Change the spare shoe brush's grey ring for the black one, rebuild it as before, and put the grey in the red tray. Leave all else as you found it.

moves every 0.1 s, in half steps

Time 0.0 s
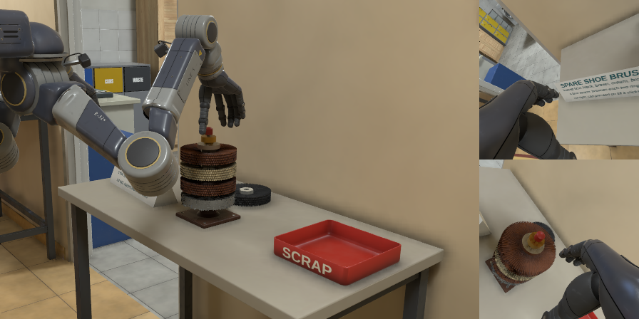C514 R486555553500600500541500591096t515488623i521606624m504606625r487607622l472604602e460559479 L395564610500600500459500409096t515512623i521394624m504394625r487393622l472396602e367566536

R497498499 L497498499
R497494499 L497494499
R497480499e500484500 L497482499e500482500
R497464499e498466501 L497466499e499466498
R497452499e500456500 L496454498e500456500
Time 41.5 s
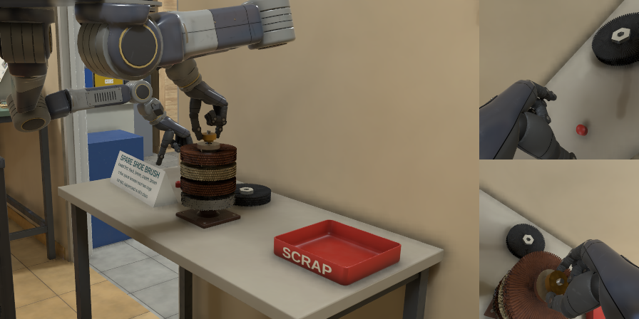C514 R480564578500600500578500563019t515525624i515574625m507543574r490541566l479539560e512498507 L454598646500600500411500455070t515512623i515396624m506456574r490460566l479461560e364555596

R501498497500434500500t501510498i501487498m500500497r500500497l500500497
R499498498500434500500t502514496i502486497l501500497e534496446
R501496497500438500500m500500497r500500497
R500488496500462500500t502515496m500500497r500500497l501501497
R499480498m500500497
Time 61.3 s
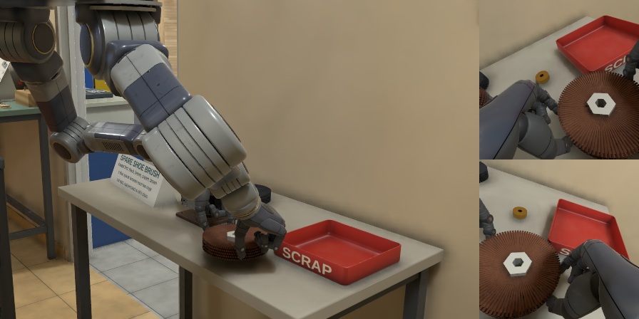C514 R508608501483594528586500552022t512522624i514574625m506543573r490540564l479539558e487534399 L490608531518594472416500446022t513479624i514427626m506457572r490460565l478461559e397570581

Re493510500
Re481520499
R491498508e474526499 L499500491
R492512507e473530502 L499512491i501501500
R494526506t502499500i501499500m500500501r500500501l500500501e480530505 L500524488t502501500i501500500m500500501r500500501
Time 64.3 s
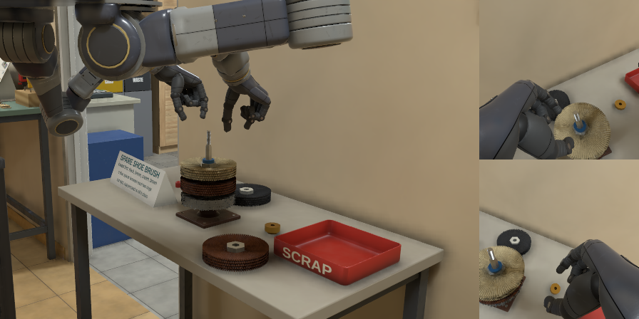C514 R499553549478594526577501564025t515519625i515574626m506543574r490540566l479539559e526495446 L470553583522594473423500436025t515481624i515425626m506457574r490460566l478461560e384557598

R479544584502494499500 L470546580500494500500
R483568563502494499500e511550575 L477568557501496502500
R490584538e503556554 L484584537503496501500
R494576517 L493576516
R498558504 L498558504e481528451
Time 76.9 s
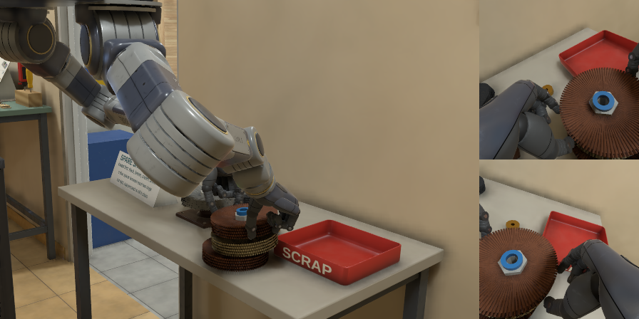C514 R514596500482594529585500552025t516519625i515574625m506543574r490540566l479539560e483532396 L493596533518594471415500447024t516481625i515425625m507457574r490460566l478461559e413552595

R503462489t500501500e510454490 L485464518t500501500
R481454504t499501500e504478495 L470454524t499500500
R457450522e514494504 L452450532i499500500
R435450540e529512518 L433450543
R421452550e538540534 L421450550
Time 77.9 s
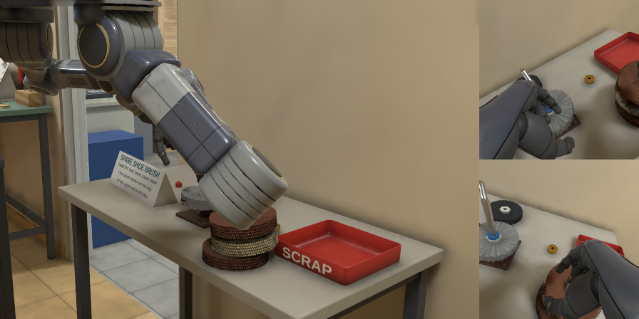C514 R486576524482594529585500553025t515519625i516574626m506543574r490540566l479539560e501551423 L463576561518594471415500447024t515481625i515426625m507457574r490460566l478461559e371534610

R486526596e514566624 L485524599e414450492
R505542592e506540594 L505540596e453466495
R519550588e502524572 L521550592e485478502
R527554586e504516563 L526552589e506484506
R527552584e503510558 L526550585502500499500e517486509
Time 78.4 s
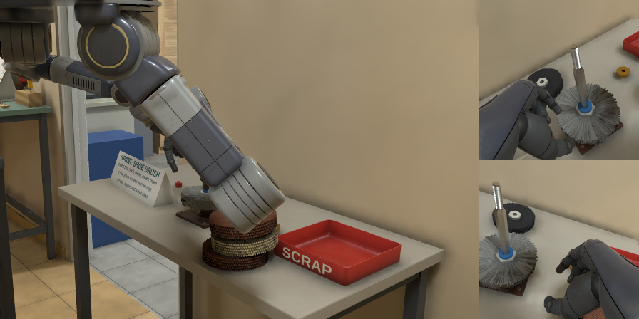C514 R489589550481594528585501552025t515519625i516574626m506543574r490540566l479539560e503563449 L466588587518594470415499447024t515481625i515426625m507457574r490459566l478461559e360524610

R524542569e505504548 L521542569
R517530550 L516530551
R512516525 L505516525
L500504504
R501498497
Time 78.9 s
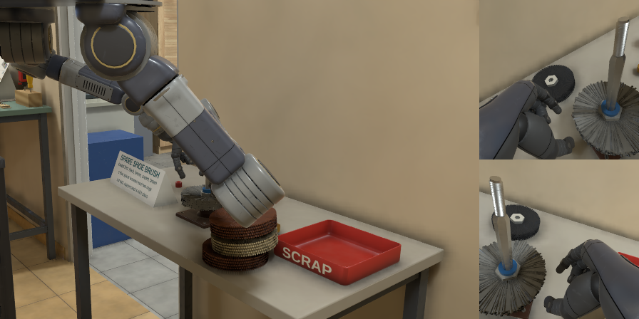C514 R492594559482594528585501553025t515519625i516574626m506543574r490540566l479539560e503564457 L469594597518594471415500448024t515481625i515426625m507457574r490459566l478461559e363522611

hold
R500502500t500502499i499497499 L501502497t500499500
R498522501t500502500i499498500 L502522496t500498500i500501500
R496542505i500499500 L502542492i500502500
R493544508 L505544485
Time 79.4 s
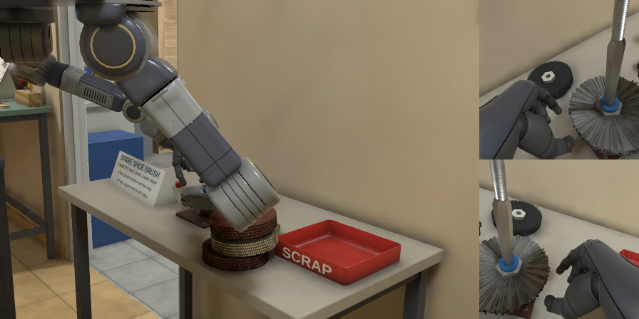C514 R492600560482594529585500553022t515521625i515573626m506543574r490540566l479539560e502565456 L470600596518594471415500447022t515479625i515427625m507457574r490459566l478461559e364527610

R489536513e493506511 L508534482
R487520517 L511518480
R487502517 L511502480
R493478511 L507478484
R492454507 L504456486e504472511
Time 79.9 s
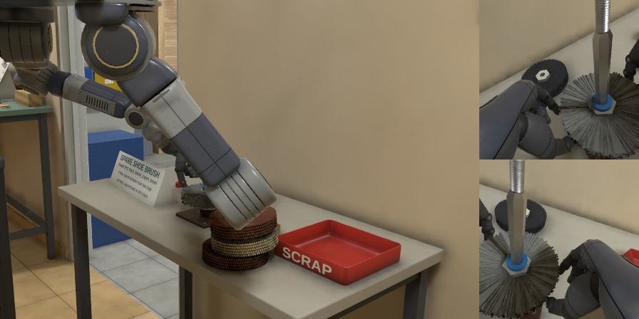C514 R490601563482594528585501552024t511520625i514573626m506543574r490540566l479539560e501566460 L471601593518594472415500447022t514479624i514427625m507457574r490459566l478461559e365533609

R493430504t505502500 L504432486
R493416504e526476529 L505414488i502501501
R493410504t506502500e532470535 L505408488
R494408506t507503500e529468539 L504406486i502502500
R494406506i502499500e528466541 L504406486t502499500
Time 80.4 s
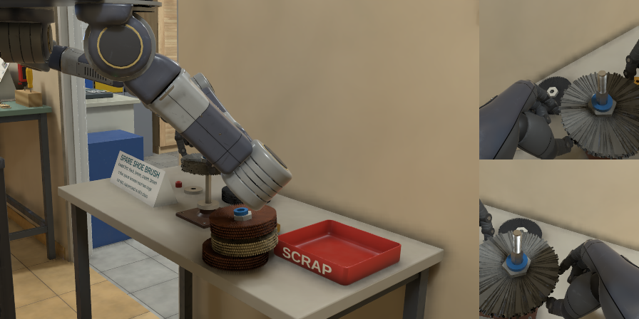C514 R490579563482594528585500552024t512519624i514573626m506543574r490540566l479539560e507560467 L472579593518594472416500446022t514479625i514427626m507457574r490459566l478461559e365518612

R493406504t508503499e527462542 L504406486
R493406504t508504499e526458545 L504406486i503502500
R493408504t509504499e524456546 L504410486t503499500
R495420503t509505500e520458539 L505420485
R499434498 L510434478i503504500
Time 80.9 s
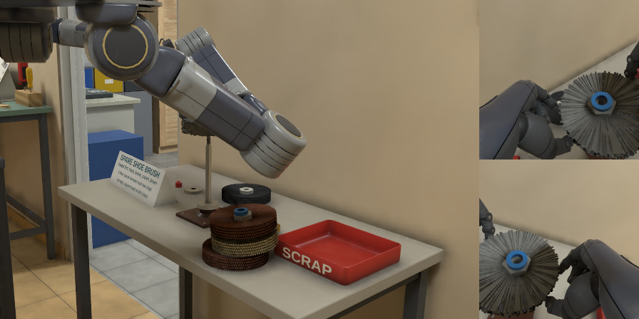C514 R491557563483594528585500552024t514520624i515573625m506543574r490540566l479539560e514549478 L472557594518594472416500446022t514478624i514425626m507457574r490459566l478461559e364502613

R514452485 L524454465t503500500
R530470471 L541470451i503505500e553478511
R550480455t509505500 L560480436e580482514
R564484442 L573484423t504501500i503506500e605490511
R573486435503500501500 L582486414i503506499e614488506
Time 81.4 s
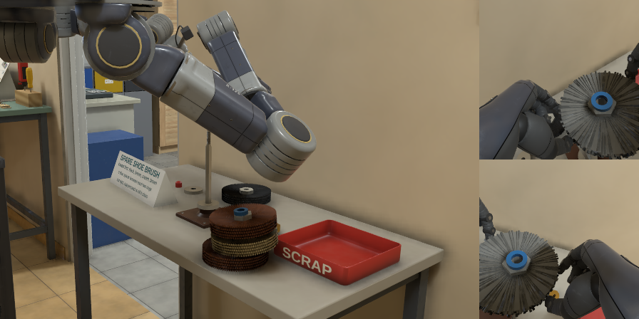C514 R504550552482594528585500552023t514520624i515573625m506543574r490540566l479539560e517548467 L486551582518594472416500446022t514479624i515426626m507457574r490459566l478461559e379497615

R575490434i502498499 L584488413e620488496
R573498435t509506499 L582496414i503506499e619498487
R571508436 L582506414497506499500t504500500i503506499e619508478
R571522438t506505499i501499500 L578522416t502499500i502503500e613518472
R568536442t502502500i500499500m500500499r500500499l500500499 L575536418t501499500i501502500m500500499r500500499e604528468
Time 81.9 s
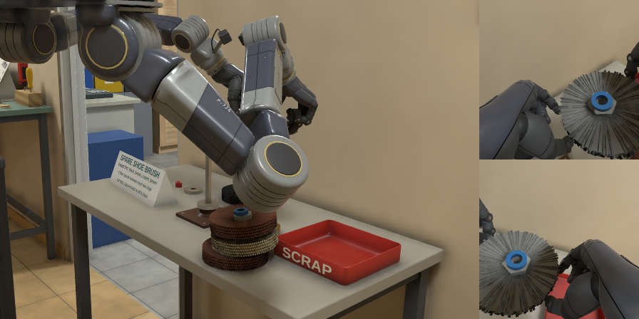C514 R526553533482594529586500552023t514521624i515574625m506543574r490540566l479539560e511553445 L508553564517594472415499447022t515479624i515426625m507457574r490459566l478461559e410497611

R561552446 L569550423l501500499e595538464
R554564450t502502500e444536454 L565560428e587542459
R550572455m500500499r500500499e444538463 L560570436e576546456
R547576457e446536474 L555576439e568552454
R545576458e448530482 L554576441e563552450
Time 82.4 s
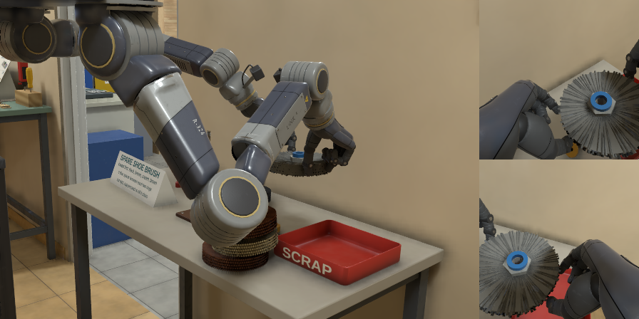C514 R543572519482594529586500551023t512520624i514574625m507543573r490540565l479539559e496563433 L525572549517594472415499447022t514479624i514425625m507457573r490460565l479461558e431508600

R546578460e456524488 L554576441e559552443
R546578460e464520493 L554574441e556550438
R544576461502500499500e472514495 L552574442e552550433
R541572463 L549570444e543544434
R535564468 L543562450
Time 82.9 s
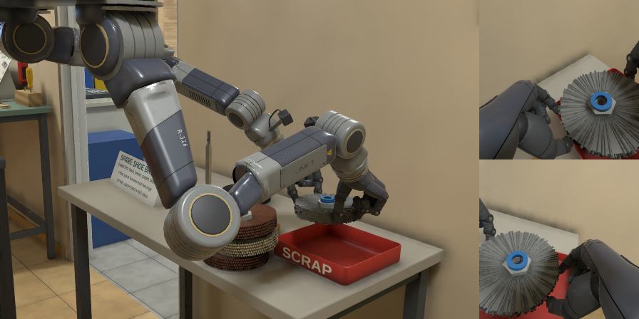C514 R557593506483594529586500551023t512520624i514574625m507543573r490540565l479539559e486568430 L539593537517594472415499447022t514479624i514425625m507457573r490460565l479461558e445521584

R521552481 L527550463
R507538496 L514536476
R498520504 L504518484498504497500
hold
R492498507500498500500
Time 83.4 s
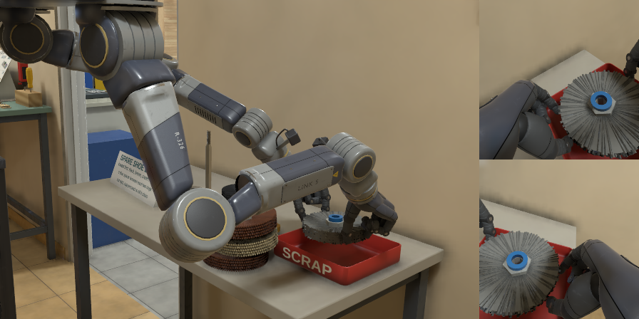C514 R560600504483594529586500551023t512520624i514574625m507543573r490540565l479539559e484569430 L542600534518594472415500448022t514479624i514425625m507457573r490460565l479461558e448527577

hold
L499496487497502499500
R500504507500492500500 L497502483497494499500
R505512509500484500500 L497510479499488498500
R505524509502484499500 L498522480499490498500
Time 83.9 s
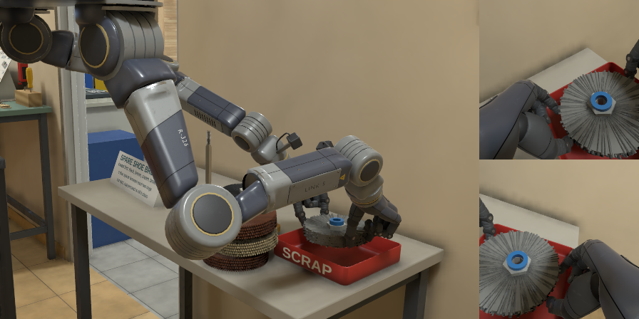C514 R561602504481594527583501555023t512520624i514574625m507543573r490540565l479539559e487568430 L542602533519594473418500443022t514479624i514426625m507457573r490460565l479461558e449528575

R500534507503490501500 L499532482497496499500e508516474
R495540507 L499538487e507516475
R492538509 L498536489
R491530508 L498528489499502498500i501502500
R491520508 L498518489
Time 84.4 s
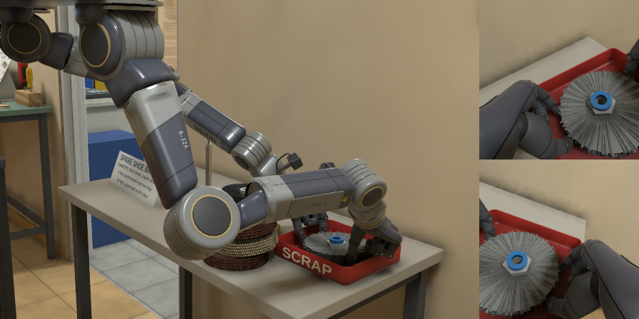C514 R562612504480594527581500558023t512520624i514574625m507543573r490540565l479539559e486569432 L542612533520594473420500440022t514479624i514425625m507457573r490460565l479461558e450533571

R492510507 L499506491
R494502506 L498498492
hold
hold
R500494496i501499500l500500499 L491492501
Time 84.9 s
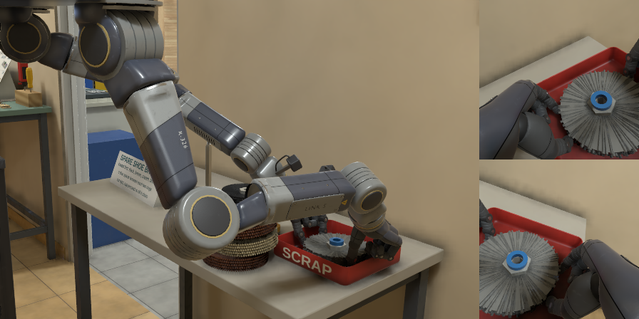C514 R562613504480594527581500558023t512521624i514574625m506543572r490540565l479539559e486569433 L542613533520594473419500441022t515479624i514425625m507457573r490460565l479461558e449534570

R505486488t503500500i501501500 L486484508t500501500i501501500
R507468489t502497500i500503500m500500501r500500501l500500501e514488488 L490468510t500504500i501498500m499500501r500500501l500500501
R501454495499498498500t501494500i500505500m500500502e517484486 L492454509t500506500i500495500
R490460510495490496500 L482452522500500500500l500500501
R482474524491482492500 L470458540503498501500e481468548
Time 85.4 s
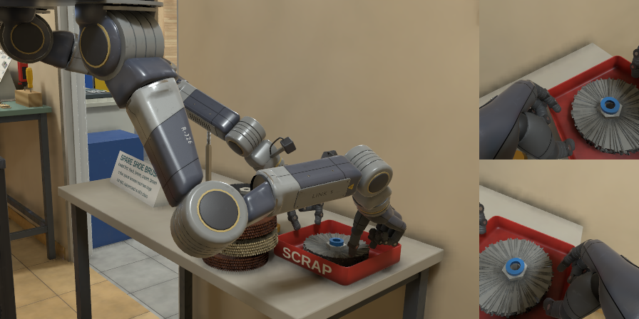C514 R563605503480595526579500561029t515516624i515578625m506543574r490540566l479539559e489566430 L539605536520594473419500441029t515484624i515422625m506457574r490460566l479461559e447530578

R477480532486478487500 L461452560505498504500
R476480535485476486500 L453444571505500504500t500501500
R473482537487474485500 L449440576505500504500e452454569
R473484537487474485500 L449442576505498504500e455452558
R473486534487474485500 L448442574506498506500e450452554
